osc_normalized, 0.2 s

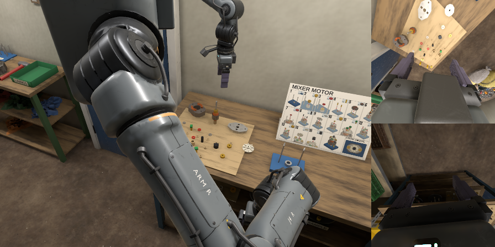R 345 -238 234, 0 0 -100, -94 35 0, 94. L 318 388 385, 0 0 -100, 0 -100 0, 94. Base. Camera 132 -606 995, 2 75 -66, 100 -3 -1

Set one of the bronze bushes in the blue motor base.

[0.000, 0.000, 0.000, 0.000, 0.000, 0.000, -1.00, 0.000, 0.000, 0.000, 0.000, 0.000, 0.000, -1.00, 0.020, 0.006, 0.052]
